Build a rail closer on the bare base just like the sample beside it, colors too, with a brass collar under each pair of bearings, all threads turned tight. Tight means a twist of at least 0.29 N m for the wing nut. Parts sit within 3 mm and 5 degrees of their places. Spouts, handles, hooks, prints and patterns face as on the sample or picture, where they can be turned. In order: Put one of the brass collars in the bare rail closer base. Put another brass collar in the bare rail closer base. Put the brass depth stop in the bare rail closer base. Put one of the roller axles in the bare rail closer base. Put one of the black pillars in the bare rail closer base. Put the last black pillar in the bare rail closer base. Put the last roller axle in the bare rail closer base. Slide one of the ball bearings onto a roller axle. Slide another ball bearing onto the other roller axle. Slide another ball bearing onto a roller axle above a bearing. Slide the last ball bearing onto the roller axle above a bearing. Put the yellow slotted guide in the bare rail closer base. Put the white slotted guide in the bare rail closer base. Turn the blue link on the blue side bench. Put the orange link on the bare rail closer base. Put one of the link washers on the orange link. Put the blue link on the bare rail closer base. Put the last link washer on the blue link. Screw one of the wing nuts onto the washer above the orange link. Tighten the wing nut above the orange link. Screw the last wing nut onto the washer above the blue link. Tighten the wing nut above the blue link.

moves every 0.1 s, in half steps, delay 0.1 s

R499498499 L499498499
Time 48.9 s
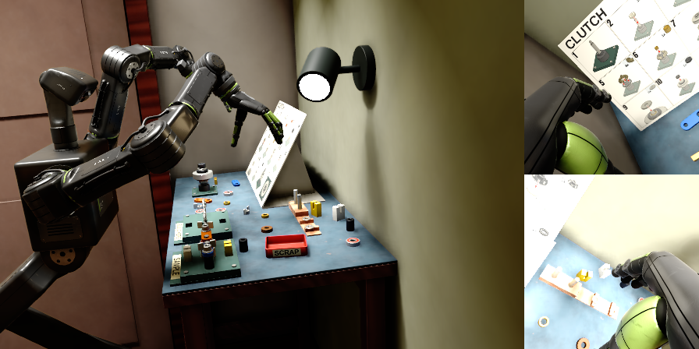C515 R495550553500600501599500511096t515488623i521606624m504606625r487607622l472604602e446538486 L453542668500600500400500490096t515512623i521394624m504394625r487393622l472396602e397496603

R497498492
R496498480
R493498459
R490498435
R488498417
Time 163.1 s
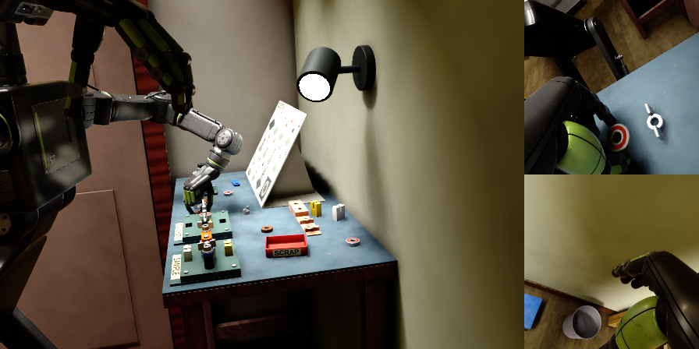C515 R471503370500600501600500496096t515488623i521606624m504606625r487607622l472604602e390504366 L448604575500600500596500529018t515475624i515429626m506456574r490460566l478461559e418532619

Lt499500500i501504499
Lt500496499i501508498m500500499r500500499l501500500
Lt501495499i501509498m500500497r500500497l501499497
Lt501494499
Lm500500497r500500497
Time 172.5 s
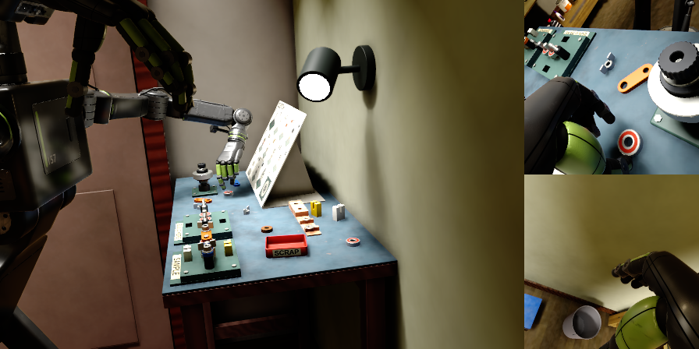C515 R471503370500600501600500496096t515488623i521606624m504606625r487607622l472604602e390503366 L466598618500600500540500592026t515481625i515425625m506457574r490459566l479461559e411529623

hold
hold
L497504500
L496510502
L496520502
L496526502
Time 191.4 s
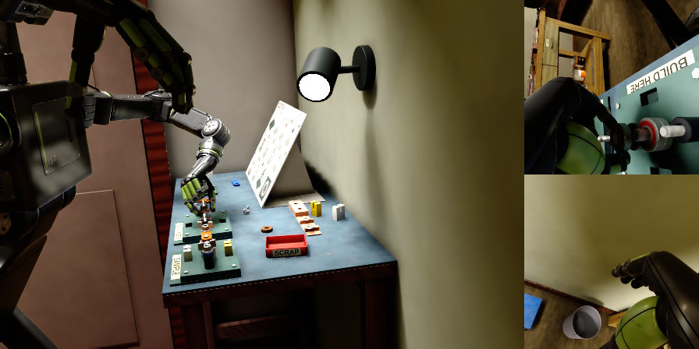C515 R471503370500600501600500496096t515488623i521606624m504606625r487607622l472604602e390503366 L458592538529587460580500560016t514475624i515432625m506456567r490459560l478460555e415531621

L499508501
L499508501
L499508501
hold
hold
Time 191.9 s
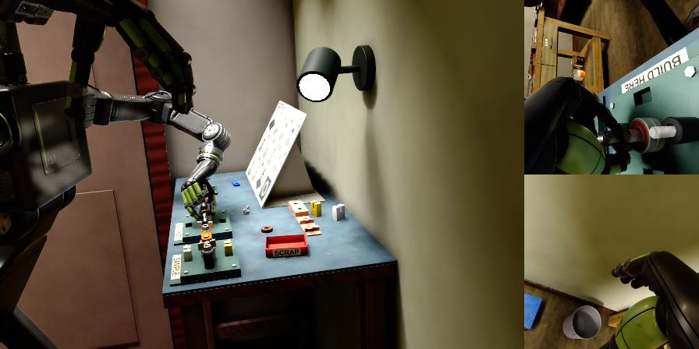C515 R471503370500600501600500496096t515488623i521606624m504606625r487607622l472604602e390503366 L458595538529587460580500560016t514475624i515432625m506456567r490459560l478460555e416532620

Lm500500501
Lt500497500i500502500
Lt500501500i500499500m500500499
Lt500503500i500498500m500500499
Lt500505500i500496500
Li500496500
Lm500500502r500500502l500500501
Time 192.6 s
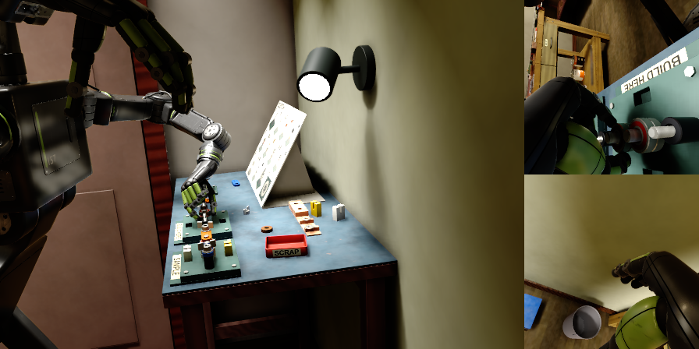C515 R471503370500600501600500496096t515488623i521606624m504606625r487607622l472604602e390503366 L458595538529587460580500560020t514478625i515430626m506456567r490459560l478460555e416532620

Lm500501505l500501503
Lt501500500m500500506r500500502
L496492502m500500505r500500502l501501503
L496484502r500500502
L503472503500498500500t500501500i500499500r500500502
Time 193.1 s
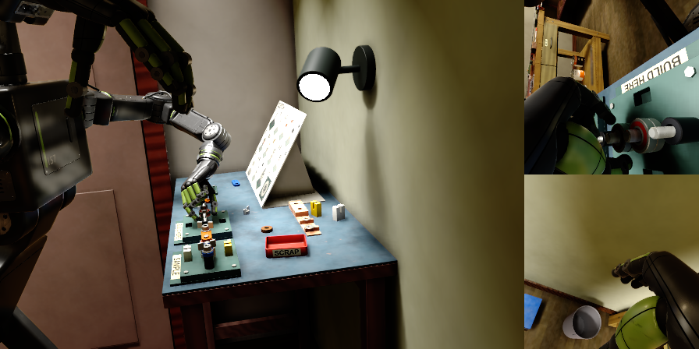C515 R471503370500600501600500496096t515488623i521606624m504606625r487607622l472604602e390503366 L458594538529587460580500560024t515480625i515426626m506456573r490459563l478461558e416532621

L513460503500492500500m500500501l500500501e500480503
L530460508499482499500r500501501
L549470514499470499500r500501501
L568484517500460500500
L583496520500452500500
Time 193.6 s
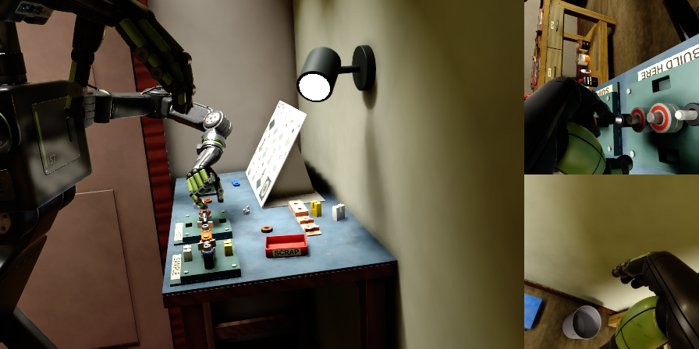C515 R471503370500600501600500496096t515488623i521606624m504606625r487607622l472604602e390503366 L465586540535587464572500570025t515481625i515425626m506456574r490459565l478461560e415528621

L591502521500448500500
L592504523500446500500
L591504521500446497500e521496489
L592504520500446497500e526492486
L593504521501446499500e534494480
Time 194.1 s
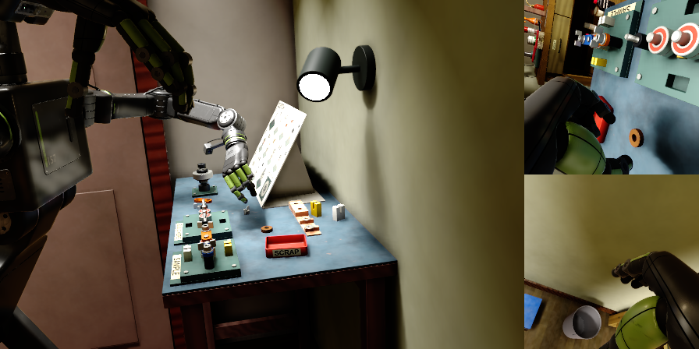C515 R471503370500600501600500496096t515488623i521606624m504606625r487607622l472604602e390503366 L490586546547587484531501595025t515481625i515425626m506456574r490460566l478461560e419529619

L593504521500446500500e537494477
L593504521499446499500e541490472
L595504520500446497500
L590504519501448499500
L583506518501452499500
